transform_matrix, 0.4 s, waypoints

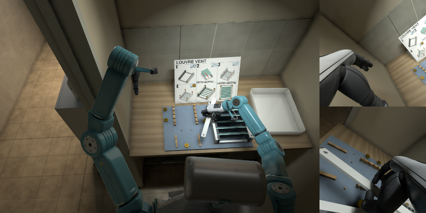R 600 -172 111, 1 14 -99, 43 89 13, 9, tips 18 30 105, 18 65 109, 6 45 63. L 515 207 603, 0 0 -100, -100 0 0, 96, tips 15 12 123, 21 -106 124, 4 -106 125. Base. Camera -49 157 1216, 57 -4 -82, -12 -99 -4
right matrix: -0.903 0.429 0.011 0.600 0.426 0.893 0.141 -0.172 0.051 0.132 -0.990 0.111; gripper: 0.009; thumb: 0.018 0.030 0.105; index: 0.018 0.065 0.109; middle: 0.006 0.045 0.063
left matrix: -0.001 -1.000 0.001 0.515 -1.000 0.001 -0.001 0.207 0.001 -0.001 -1.000 0.603; gripper: 0.096; thumb: 0.015 0.012 0.123; index: 0.021 -0.106 0.124; middle: 0.004 -0.106 0.125
base: 0.000 0.000 0.000

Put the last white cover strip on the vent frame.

right matrix: -0.995 0.103 0.019 0.602 0.104 0.975 0.196 -0.207 0.002 0.197 -0.980 0.104; gripper: 0.000; thumb: 0.018 0.037 0.103; index: 0.020 0.053 0.102
left matrix: -0.001 -1.000 0.000 0.515 -1.000 0.001 0.000 0.207 0.000 0.000 -1.000 0.603
